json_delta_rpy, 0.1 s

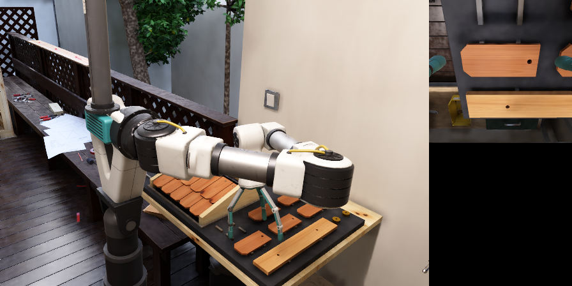R 316 -295 101, 1 -25 -97, 87 -47 13, 160, tips 0 -87 200, 75 43 199, -75 43 199. Base. Camera -375 -882 764, 60 70 -39, 77 -64 3

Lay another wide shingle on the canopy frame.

{"arm": {"position": {"x": 0.0, "y": 0.0, "z": -1.6}}}
